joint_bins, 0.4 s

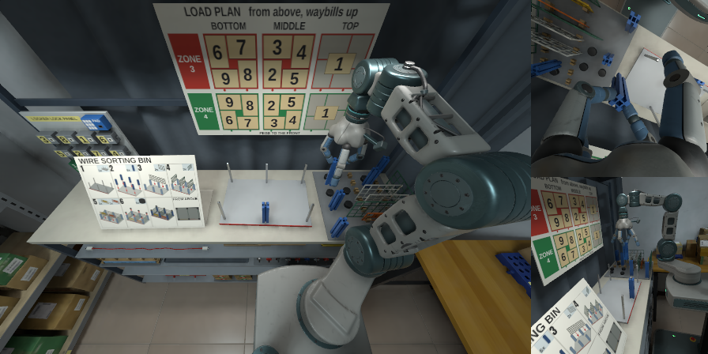R joints 43 -53 -11 101 1 90 -63, 451 -66 1134, 1 0 -100, 31 95 0, 20, tips 0 -20 156, 98 0 156, 0 19 157, -108 0 151. Torso joints 581. Base. Camera 17 165 1550, 65 2 -76, 2 -100 0

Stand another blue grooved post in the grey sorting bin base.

89 104 119 136 134 130 167 8 128 128 128 128 128 128 128 128 128 128 128 128 128 128 128 128
